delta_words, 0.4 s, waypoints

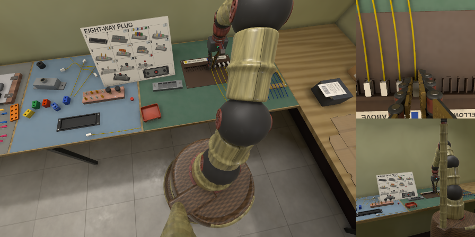R 196 703 673, 0 100 0, -98 0 -20, 9. Base. Camera 737, 0 91 42, 100 0 0

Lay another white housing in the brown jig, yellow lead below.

R down 5 near 1 open 15
